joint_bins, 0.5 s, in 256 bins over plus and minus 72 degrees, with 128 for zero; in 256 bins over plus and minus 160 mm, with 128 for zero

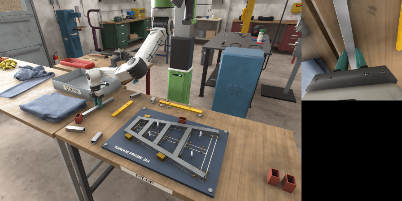R joints -7 65 113 105 121 76 80, 663 -322 27, 0 0 -100, 11 99 0, 25. Torso joints 538. Base. Camera 1397 493 658, -76 -42 -50, -47 88 -1

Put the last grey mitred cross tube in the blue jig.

120 135 120 145 121 139 119 1 129 128 128 128
